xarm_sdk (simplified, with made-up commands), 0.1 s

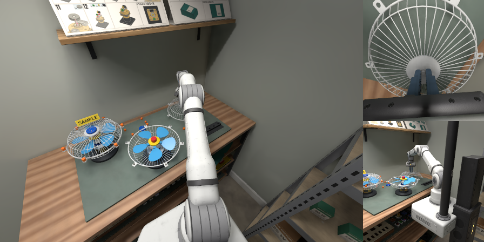R 754 -318 111, 10 -15 -98, 82 58 0, 9. Base. Camera -1 110 707, 65 -35 -67, -47 -88 0
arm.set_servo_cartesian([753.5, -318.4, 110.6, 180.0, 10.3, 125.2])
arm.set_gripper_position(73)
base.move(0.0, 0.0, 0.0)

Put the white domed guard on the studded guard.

arm.set_servo_cartesian([724.1, -283.2, 155.7, 180.0, 10.2, 127.8])
arm.set_gripper_position(0)
base.move(0.2, 0.0, 0.0)
